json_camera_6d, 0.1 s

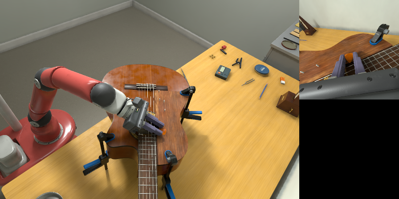R 33 100 711, 81 51 28, -23 73 -65, 22. Camera 853, 9 -65 -76
{"arm": {"position": [0.033, 0.100, 0.711], "rotation": [0.539, -0.459, -0.706, -0.231, 0.725, -0.648], "gripper": 0.022}}

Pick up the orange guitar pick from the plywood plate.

{"arm": {"position": [0.034, 0.102, 0.713], "rotation": [0.544, -0.456, -0.704, -0.231, 0.726, -0.648], "gripper": 0.022}}
